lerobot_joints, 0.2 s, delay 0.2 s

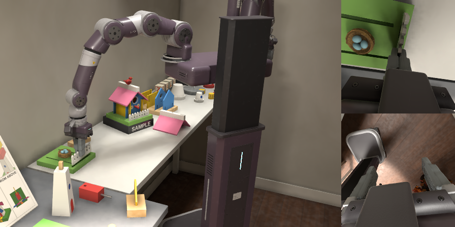R joints 62 13 21 126 0 19 -62, 191 -435 295, 1 -1 -100, 0 -100 1, 94. L joints 96 73 12 72 2 25 -149, 20 630 58, 2 -3 -100, -78 -62 1, 5. Torso joints 850. Base. Camera -1333 1049 734, 80 -49 -34, -51 -86 4
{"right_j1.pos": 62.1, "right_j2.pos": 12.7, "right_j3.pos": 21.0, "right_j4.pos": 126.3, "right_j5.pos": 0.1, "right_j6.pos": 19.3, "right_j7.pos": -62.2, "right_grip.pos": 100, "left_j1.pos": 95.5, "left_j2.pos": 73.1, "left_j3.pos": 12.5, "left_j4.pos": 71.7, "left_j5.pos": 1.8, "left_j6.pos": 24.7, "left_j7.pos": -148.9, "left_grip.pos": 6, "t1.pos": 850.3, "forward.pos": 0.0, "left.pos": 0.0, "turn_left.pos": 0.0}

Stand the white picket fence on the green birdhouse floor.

{"right_j1.pos": 62.1, "right_j2.pos": 12.7, "right_j3.pos": 21.0, "right_j4.pos": 126.3, "right_j5.pos": 0.1, "right_j6.pos": 19.3, "right_j7.pos": -62.2, "right_grip.pos": 100, "left_j1.pos": 95.7, "left_j2.pos": 74.8, "left_j3.pos": 12.3, "left_j4.pos": 70.2, "left_j5.pos": 2.1, "left_j6.pos": 24.4, "left_j7.pos": -149.4, "left_grip.pos": 0, "t1.pos": 850.3, "forward.pos": -0.1, "left.pos": 0.0, "turn_left.pos": 0.0}
